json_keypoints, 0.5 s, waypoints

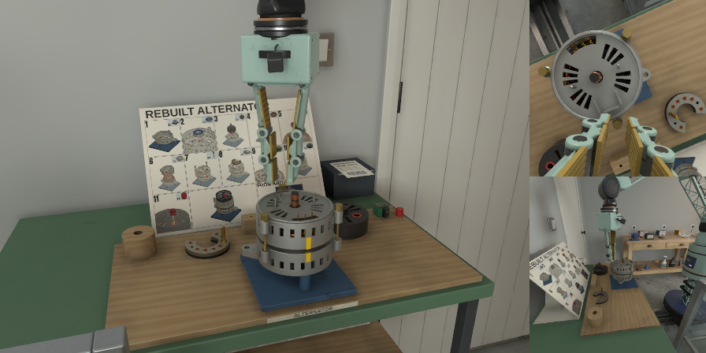R 960 273 196, 0 0 -100, 53 85 0, 24. Camera 245 492 470, 90 -23 -36, -26 -97 -2
{"arm": {"points": [960.3, 273.1, 316.1, 948.2, 254.3, 196.2, 971.3, 291.7, 196.0]}}

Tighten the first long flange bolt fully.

{"arm": {"points": [958.7, 272.0, 309.0, 946.6, 253.4, 189.0, 969.9, 290.7, 189.0]}}
